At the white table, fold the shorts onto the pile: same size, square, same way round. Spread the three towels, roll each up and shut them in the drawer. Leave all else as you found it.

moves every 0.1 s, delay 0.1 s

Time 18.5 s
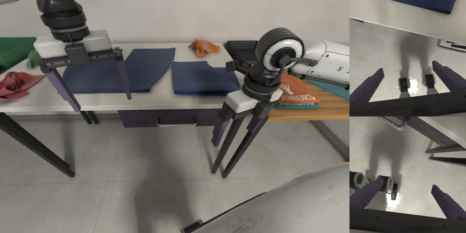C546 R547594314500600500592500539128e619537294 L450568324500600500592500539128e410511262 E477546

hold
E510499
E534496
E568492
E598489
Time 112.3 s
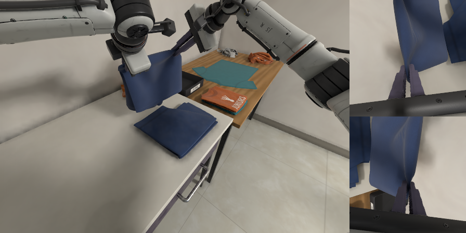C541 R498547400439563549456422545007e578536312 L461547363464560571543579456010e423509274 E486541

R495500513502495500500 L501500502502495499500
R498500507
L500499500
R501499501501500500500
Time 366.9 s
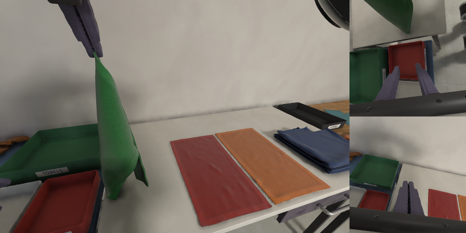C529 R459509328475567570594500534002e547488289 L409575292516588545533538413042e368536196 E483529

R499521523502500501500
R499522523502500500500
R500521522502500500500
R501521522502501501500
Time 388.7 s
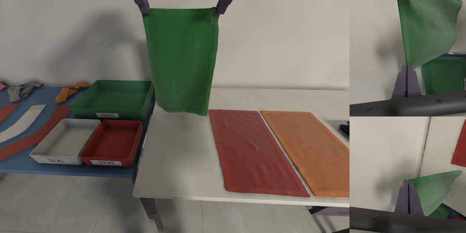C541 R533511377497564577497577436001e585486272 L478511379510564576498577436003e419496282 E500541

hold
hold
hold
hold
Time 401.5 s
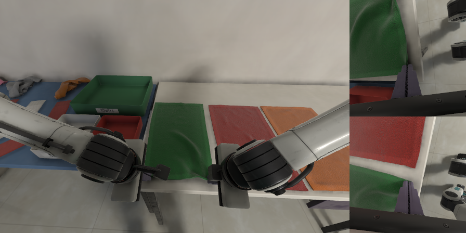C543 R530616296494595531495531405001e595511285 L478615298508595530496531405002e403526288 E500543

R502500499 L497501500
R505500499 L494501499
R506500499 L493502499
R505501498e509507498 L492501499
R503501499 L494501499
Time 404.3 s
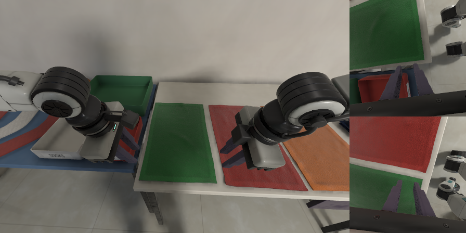C543 R539595305484596522496521402030e617509266 L468595309518596520496521402030e385521273 E500543

R505496509e502499496 L495496509e497497497
R502499503500500500500e501499498 L498499503500500500500e500498499
hold
hold
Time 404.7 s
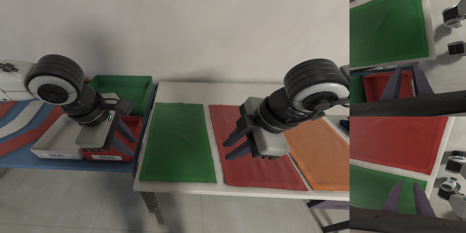C543 R541594307484596521496521402030e618508265 L467594311519596520496521402030e385519272 E500543

B499500500
B490500497
B475500492
B461500487
B455501485
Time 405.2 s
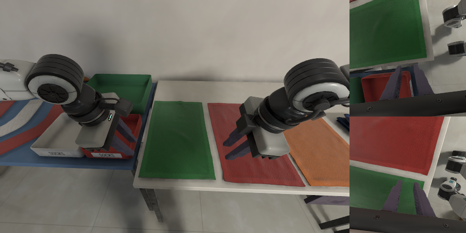C543 R541594307484597521496520402030e618508264 L467594311519596519496520402030e385519271 E500543

B459501487
B471500491
hold
hold
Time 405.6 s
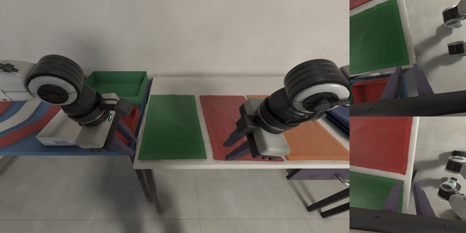C543 R541594308484596522496521402030e618508265 L467594311518596520496521402030e385519272 E500543

hold
hold
hold
hold
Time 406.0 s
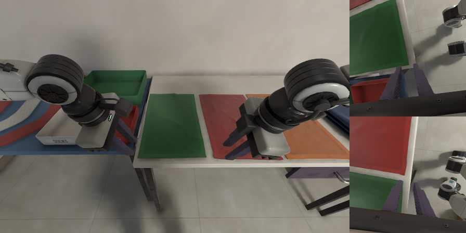C543 R541594307484596521496521402030e618508265 L467594311518596520496521402030e385519272 E500543

hold
hold
R499500501500500500497 L500500501500500500497
R494500508500500499500 L502500507500500501500
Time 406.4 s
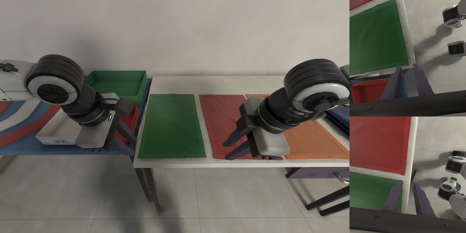C543 R541594308484596521496521402030e618508265 L467594311518596520496521402030e385519272 E500543

R488501516 L503501514500499502495
R483504523499499498500 L505503519499498503500
R480505527499499497493 L506506522499498503500
R480507527499500497500 L506508523500498503497
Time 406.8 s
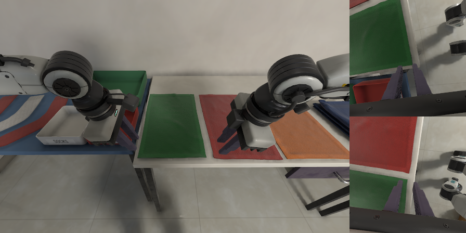C543 R536594314486597520497520402027e612507271 L468594316516597519496520402025e389519276 E500543

R481509525500500497500 L505509522500498503494
R483511523500499497500 L506511519500498503500
R485513521500499497495e473503518 L506513517499498503497
R487514518500500497500 L505514515499498503500
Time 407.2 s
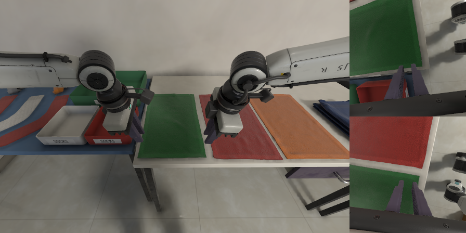C543 R528598325491598519498519402022e598507282 L471599325510598518498519402019e396520282 E500543

R488515515500500497497 L505514514500498504500e519501512
R490516513499499498500 L505515512500499503500e517500510
R492517511499499498500 L506517510500499503500e516505510
R493521509 L505522508e512511509
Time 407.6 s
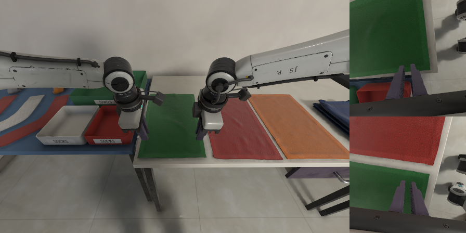C543 R522606332496598517500517401014e586511290 L473606332505598517500517401016e406522289 E500543

R494524507 L504524506500499500497e509512507
R496522504 L503522504
R498517502 L503517503501500500500
R499509501 L502509501
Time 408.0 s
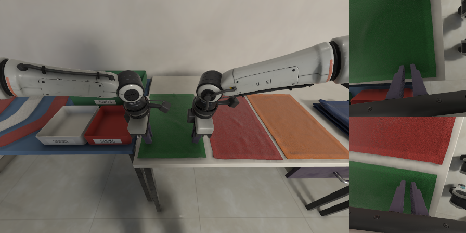C543 R520614334496599517501517401014e583516292 L475614334503599517501517401013e409526291 E500543

hold
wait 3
L500500500
R500501500 L500501500
L500502500
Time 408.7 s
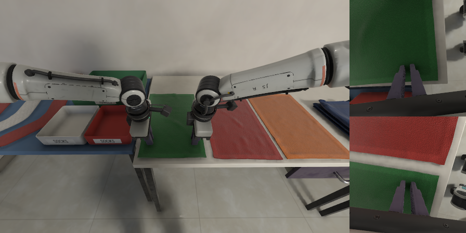C543 R520617335496598517500517401014e583517293 L476617334503598518501518402013e409527292 E500543

R500502500 L500503500
hold
L500502501
R500501498 L500502498
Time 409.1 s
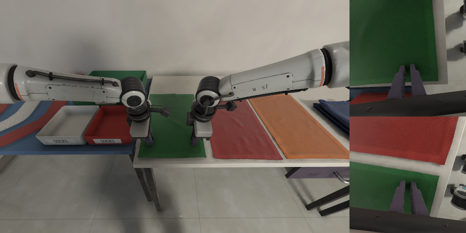C543 R520617335496598517500517402014e583517293 L476617335503598518501518402013e409527292 E500543

R500502495 L500502494
R500502490 L500502489
R500502484 L500503484
R500503482 L499503482
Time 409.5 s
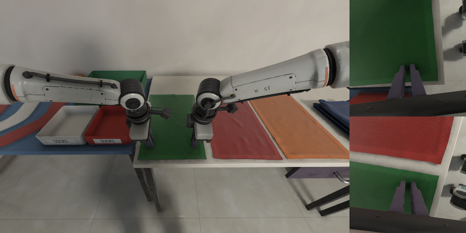C543 R520617332496598517500517402014e583516293 L476617332503598518501518402013e409527291 E500543

R500504481 L499504480
R500504480 L499505480
R501504479 L499505479
R501505480 L499505479
